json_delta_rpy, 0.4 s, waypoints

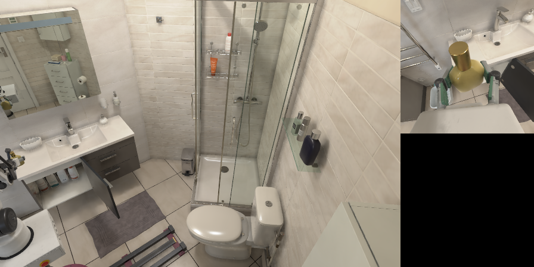R 613 -144 1117, 86 -21 -46, -24 -97 0, 63. Base. Camera -1127 -357 2299, 60 -51 -62, -64 -77 1

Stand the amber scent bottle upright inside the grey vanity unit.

{"arm": {"position": {"x": -0.9, "y": -0.1, "z": -115.5}, "grip": 0.43}, "base": {"forward": 0.0, "left": -0.1, "turn_left": 0.0}}
